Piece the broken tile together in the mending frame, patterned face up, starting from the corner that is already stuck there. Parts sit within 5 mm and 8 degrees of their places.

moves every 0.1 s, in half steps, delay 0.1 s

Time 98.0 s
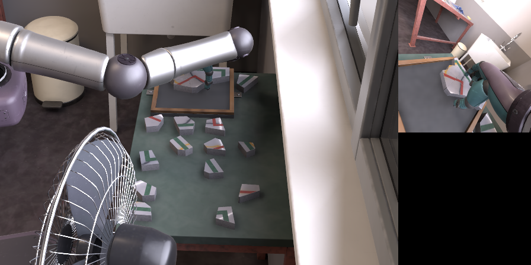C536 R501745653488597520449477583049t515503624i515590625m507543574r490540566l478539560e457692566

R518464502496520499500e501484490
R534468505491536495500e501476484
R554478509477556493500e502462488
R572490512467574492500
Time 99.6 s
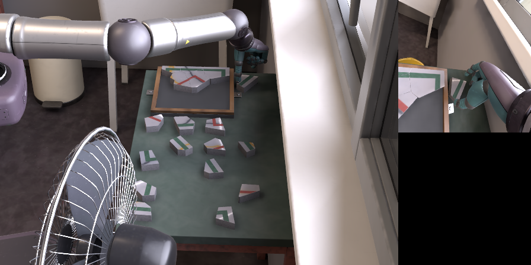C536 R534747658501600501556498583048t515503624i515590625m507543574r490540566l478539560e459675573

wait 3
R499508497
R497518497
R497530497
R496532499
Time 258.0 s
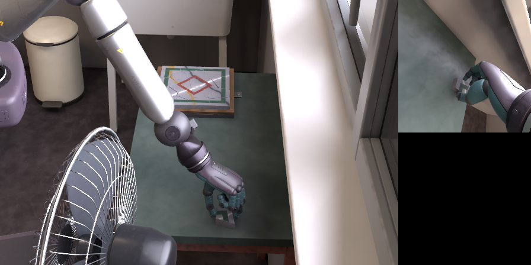C536 R512753521499598480599498488019t515523624i516570625m507544573r490541565l478539559e439630553

Rt501517496i501484496m500500497r500500497l501501497
Rm500500497r500500497
Rm500500497l500500498
Rm500500497r500500497l500500498
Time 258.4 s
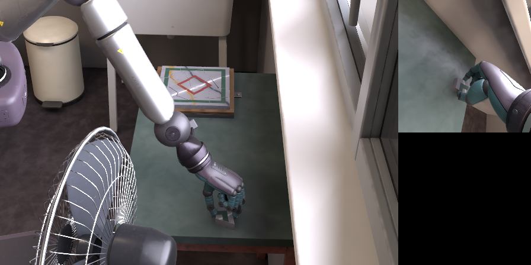C536 R512754521499598480599498488017t515524624i515570625m507544568r490541561l479540555e439630553

R499494502
R499486502m500500497r500501497l500501498
R497472501501498498500
R497458501i503484496m500500497l500501498
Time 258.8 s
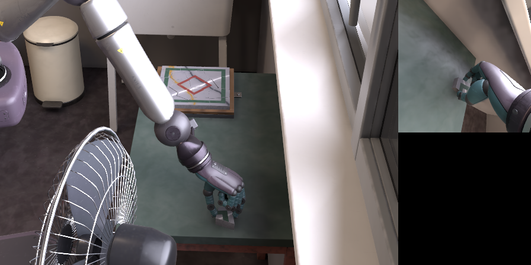C536 R512753521500598480599498488017t515524624i515570625m507544565r490541558l479541553e439629553

R496450507500494500500m500501498r499501499
R493444517500486500500
R486454538500472500500
R475466559500454500500r500501499
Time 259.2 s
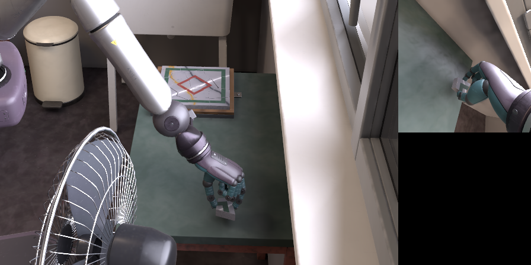C536 R511744523501598480600498495018t515524624i516570625m507545563r490542557l478541551e432623548

R470480583500436500500
R465490596500424500500
R463492604500418500500e394576332
R460494611500410500500e395616330
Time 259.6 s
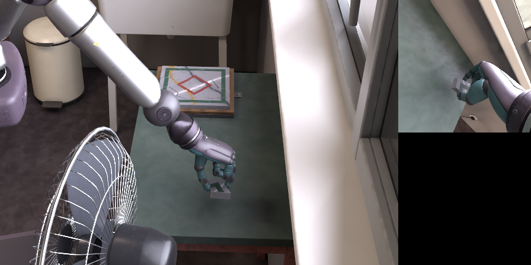C536 R507742536507598481596499529018t515524624i516570625m507545563r490543556l478541551e418626528

R461492616503406499500e407646349
R460492619503402499500e433660380
R459492621503402499500e463656417
R457494623503400499500e493640449
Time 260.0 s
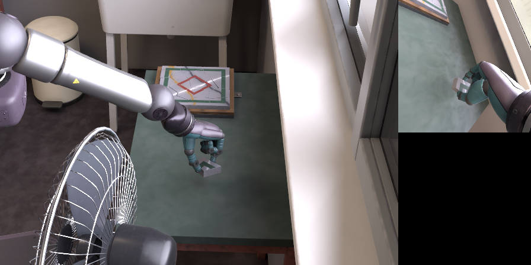C536 R500741555515598487568499574018t515524624i516570625m507545563r490543556l478541551e406649507

R456498625503400499500e522620478
R456500625502400501500e546600500
R457500627502400501500
R458498625502402501500
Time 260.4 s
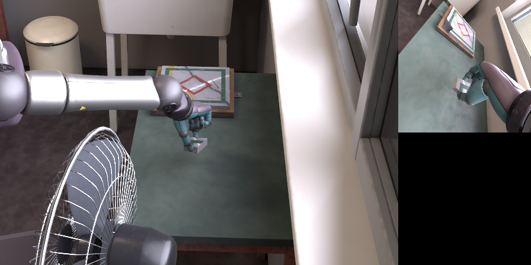C536 R493741575521598498517499599018t515524624i516570625m507545563r490543556l478541551e411667505

R459498623502402501500
R459498623501402503500
R459500623499402502500e607534578
R459500623500402500500e609532591
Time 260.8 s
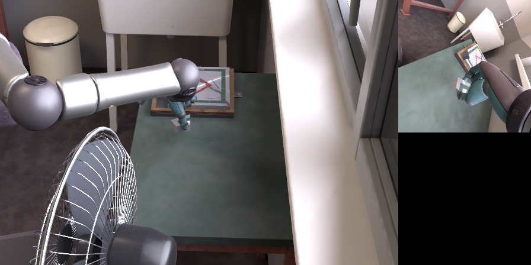C536 R486741599517598511454498589018t515524624i516570625m507545563r490543556l478541551e427673514

R459502621500404500500
R461504618500406500500
R463508610500412500500
R470508593500426500500
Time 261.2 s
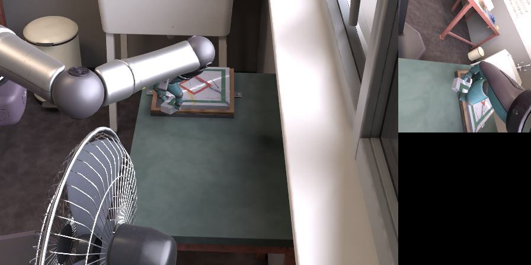C536 R479742619509598518414498551018t515524624i516570625m507545563r490543556l478541551e444677532

R478508571500444500500e554514588
R484506545500464500500
R490504524500480500500
hold
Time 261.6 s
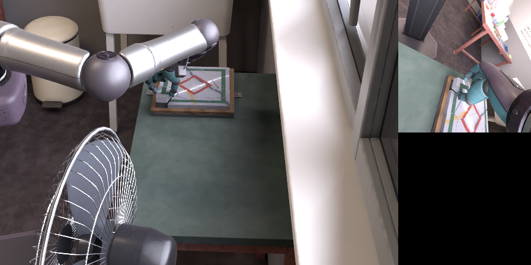C536 R475743629504598520404498527018t515524624i516570625m507545563r490543556l478541551e451678544

hold
hold
R498500499500500500500
hold
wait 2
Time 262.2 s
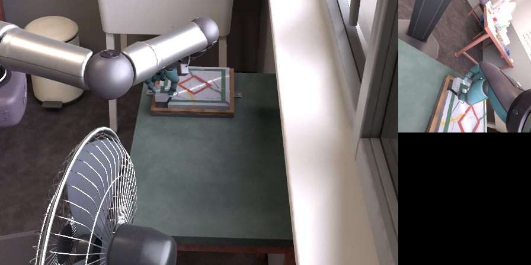C536 R475744629503598520403498525018t515524624i516570625m507545563r490543556l478541551e451679545

hold
Rt502516496
hold
hold
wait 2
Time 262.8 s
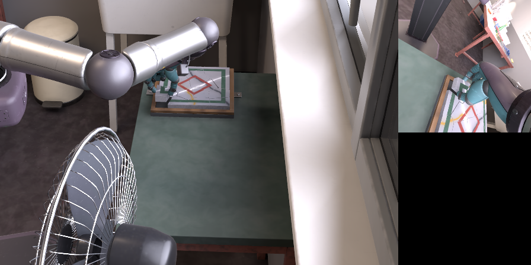C536 R475744629503598520403498526018t516524624i516570625m507545563r490543556l478541551e451679545

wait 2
R499500497500498500500
R497504497
R497508497
R498510499500498500500
R498512499
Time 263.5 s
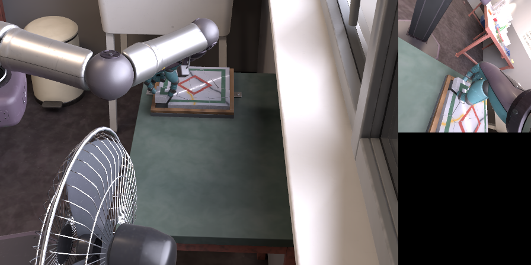C536 R475745629503598520403498524018t516524624i516570625m507545563r490543556l478541551e451679545

R500510500
R500508500
R502504501
R502502501
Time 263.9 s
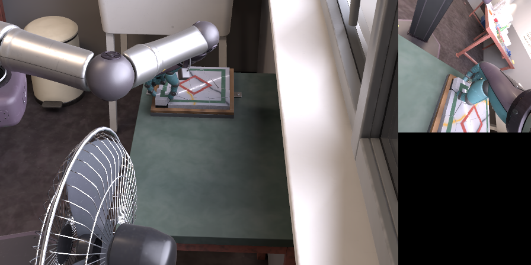C536 R475747629503598520403498524018t516524624i516570625m507545563r490543556l478541551e451680546

R502502501
hold
hold
hold
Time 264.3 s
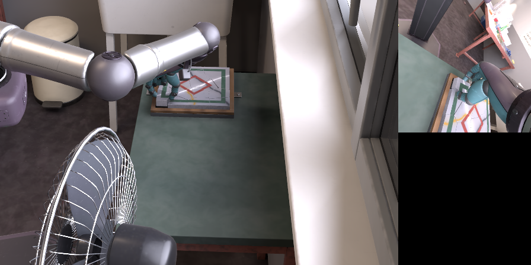C536 R476747629503598520403498524018t516524624i516570625m507545563r490543556l478541551e452680546

Rt501512497i501488497
Rt500504499i500496499
Rt500499500i500501500
Rt500497500i500503500
Rt500495500i500505500
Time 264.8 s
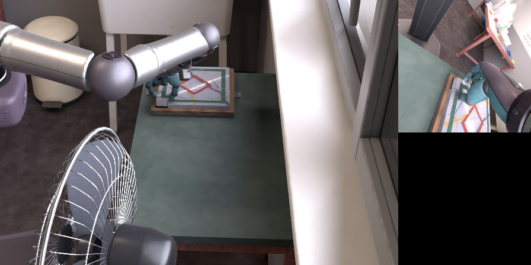C536 R476747629503598520403498524020t516523624i515571625m507545563r490543556l478541551e452680546

Rt500483500i500516500m500499505r500500503l500499502
Rt500480500i500519500m500498507r500499504l501498505
Ri500514500m500499507r500498507l500499504
Rm499500506
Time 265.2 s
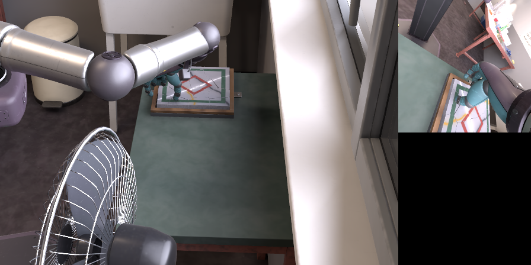C536 R476747629503598520403498524048t516503624i515591625m507543570r490541561l478540555e452680546

Rr500501503l500500502
Rt499499500r500500502
Rt499500500m500500501r500500502
Rl500500502
Rr500499501
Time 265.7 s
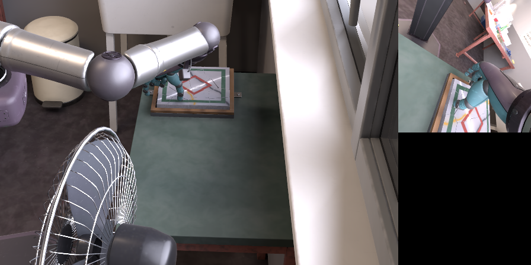C536 R476747629503598520403498524052t515501624i515592625m506543574r490540566l478540559e452680546

R498496499r500499501
R498486499l501500501
R498472499
R498450499
R495430496498500499500e497464495
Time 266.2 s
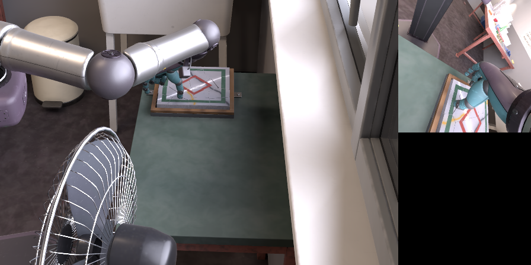C536 R476743629503598520403498524052t515501624i515592625m506543574r490540566l479540559e451678546

R491414489489500501500e498450499
R483408480478500503500e498436506
R474414469469500505500e499432510
R469424459468500507500
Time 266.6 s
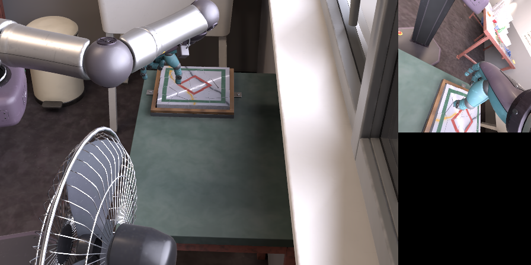C536 R474729626502599510403499524052t515501624i515592625m506543574r490540566l479540559e451668546

R466446454477500505500
R470468457
R477486467496500501500
R485496481
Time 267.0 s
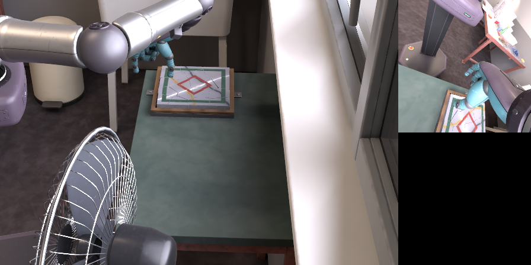C536 R469722618500600500403500524052t515501624i515592625m506543574r490540566l479540559e448662543

hold
R497500497
hold
hold
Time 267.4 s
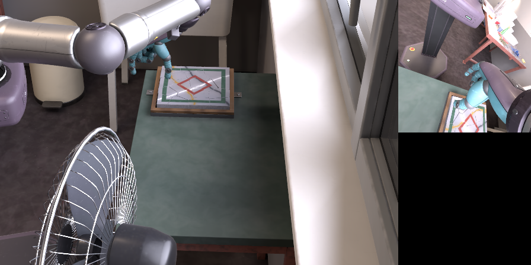C536 R468722617500600500403500524052t515501624i515592625m506543574r490540566l479540559e448661542

hold
hold
hold
hold
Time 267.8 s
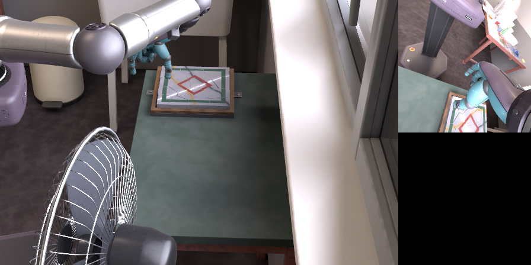C536 R468722617500600500403500524052t515501624i515592625m506543574r490540566l479540559e448661542

hold
hold
hold
hold
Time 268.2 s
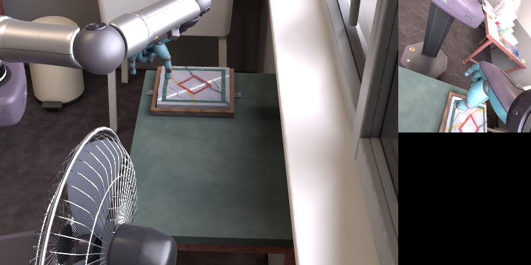C536 R468722617500600500403500524052t515501624i515592625m506543574r490540566l479540559e448661542

done
